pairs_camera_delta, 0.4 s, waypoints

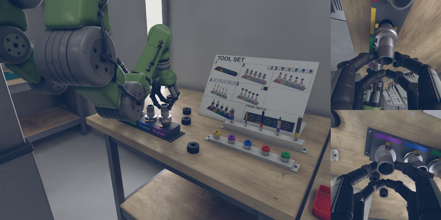R 4 -23 857, 9 86 50, -91 -12 39, 24, tips 19 -20 146, 18 20 146, -18 4 141, -18 -6 141. L -174 -92 980, 49 87 7, 49 -35 80, 24, tips 18 20 146, 18 -21 146, -18 -5 140, -18 5 140. Base. Camera 425, -4 -92 -38

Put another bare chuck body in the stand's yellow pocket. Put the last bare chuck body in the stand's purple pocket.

R: position x=+0 y=-2 z=-1 rotation rx=-0.2 ry=+0.0 rz=+0.1 grip=-15 thumb thumb_x=+0 thumb_y=+26 thumb_z=-12 index index_x=+0 index_y=-39 index_z=-21 middle middle_x=+0 middle_y=-19 middle_z=-11 ring ring_x=+0 ring_y=+20 ring_z=-12 | L: position x=+0 y=+4 z=+1 rotation rx=+0.1 ry=+0.0 rz=+0.1 grip=-15 thumb thumb_x=+0 thumb_y=-26 thumb_z=-12 index index_x=+1 index_y=+38 index_z=-21 middle middle_x=+0 middle_y=+19 middle_z=-11 ring ring_x=+0 ring_y=-19 ring_z=-11 | base forward=+0 left=+0 turn_left=+0.0
